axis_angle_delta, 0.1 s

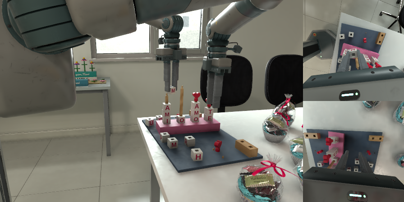R 617 -72 936, -1 0 -100, -36 -93 0, 41. L 558 112 966, 0 0 -100, 100 9 0, 28. Base. Camera 20 -628 1151, 49 83 -26, 86 -51 0

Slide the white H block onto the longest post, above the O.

right position: -5.5 -3.8 -2.9; rotation: 0.00 0.31 -0.95 0.8
left position: -1.9 -1.5 2.2; rotation: -0.01 0.02 -1.00 12.7; gripper: 0.1
base: 0.0 0.0 0.0
